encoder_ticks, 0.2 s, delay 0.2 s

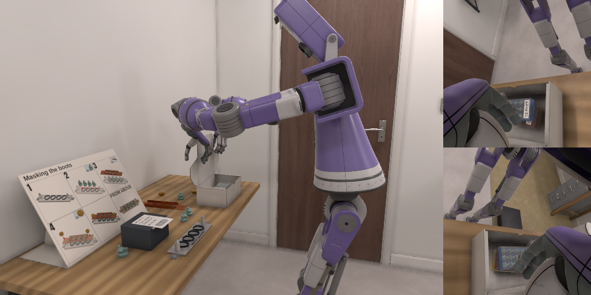R joints 70 29 -45 64 80 -105 -118, 515 -195 211, 31 0 -95, -74 62 -24, 58, tips 15 10 124, 21 84 125, 4 84 125, -13 84 122. L joints 79 18 -66 62 90 -92 -105, 516 58 211, 31 0 -95, 75 62 24, 58, tips 15 -10 124, 21 -83 125, 4 -83 125, -13 -84 122. Torso joints 536. Base. Camera -20 1244 511, 33 -93 -19, -94 -33 -1
2845,2378,1536,2771,2956,849,704,58,15,10,124,21,84,125,4,84,125,-13,84,122,2952,2258,1302,2749,3076,997,849,58,15,-10,124,21,-83,125,4,-83,125,-13,-84,122,536,0,0,2048

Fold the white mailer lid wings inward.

2817,2375,1535,2760,2943,885,698,58,15,10,124,21,84,125,4,83,125,-13,85,122,2919,2259,1302,2744,3060,1033,845,58,15,-10,124,21,-83,125,4,-84,125,-13,-84,122,536,0,0,2048
